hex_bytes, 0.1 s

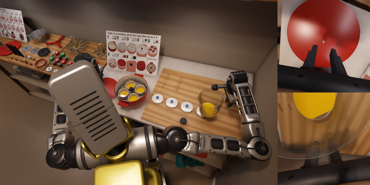R 391 798 463, 12 99 0, 2 0 100, 22. L -377 875 734, 0 100 0, 31 0 95, 30. Base. Camera 964, -9 81 58, 99 12 0

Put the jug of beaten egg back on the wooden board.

75F7168498268538BCFF6800800800800800800B9E800800800
